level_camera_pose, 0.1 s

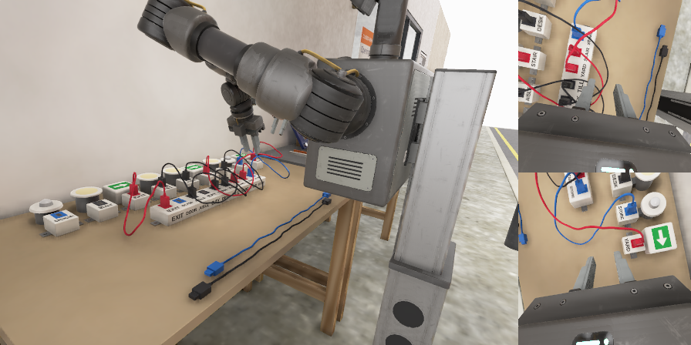R 98 213 1405, -28 87 -41, -83 0 56, 34. L -10 214 994, 25 90 36, 82 0 -57, 34. Base. Camera 400, 2 28 96, 100 -7 0
R524553601472587459417500556034 L498553499525590536582500443034 B500500500

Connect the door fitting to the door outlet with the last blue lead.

R525553601472587460417499556034 L498553498525590536582500443034 B451500500
